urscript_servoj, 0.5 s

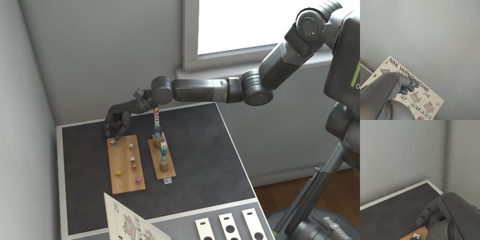R joints 3 23 37 78 22 -41 49, 437 -625 47, 65 17 -74, 24 -97 0, 11, tips 15 28 125, 15 65 125, 7 43 74, -10 40 66, -22 39 59. L joints 31 29 -10 105 83 -56 51, 510 105 387, -5 -98 -18, -100 5 1, 96, tips 15 12 123, 21 -106 124, 4 -106 125, -13 -107 122, -28 -104 102. Torso joints 354. Base. Camera 944 234 1088, -48 -51 -71, -73 69 0
servoj([0.0536, 0.4049, 0.6502, 1.3660, 0.3883, -0.7243, 0.8607]) # right
rq_move(226) # right
set_thumb([0.015, 0.028, 0.125]) # right
set_index([0.015, 0.065, 0.125]) # right
set_middle([0.007, 0.043, 0.074]) # right
set_ring([-0.010, 0.040, 0.066]) # right
set_little([-0.022, 0.039, 0.059]) # right
servoj([0.5491, 0.5136, -0.1830, 1.8280, 1.4458, -0.9812, 0.8897]) # left
rq_move(0) # left
set_thumb([0.015, 0.012, 0.123]) # left
set_index([0.021, -0.106, 0.124]) # left
set_middle([0.004, -0.106, 0.125]) # left
set_ring([-0.013, -0.107, 0.122]) # left
set_little([-0.028, -0.104, 0.102]) # left
set_torso([0.354])
set_base([0.000, 0.000, 0.0000])

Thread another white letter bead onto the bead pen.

servoj([0.0567, 0.3988, 0.6472, 1.3537, 0.3815, -0.7111, 0.8594]) # right
set_ring([-0.010, 0.040, 0.065]) # right
set_little([-0.021, 0.039, 0.059]) # right
set_base([0.000, 0.000, 0.0001])
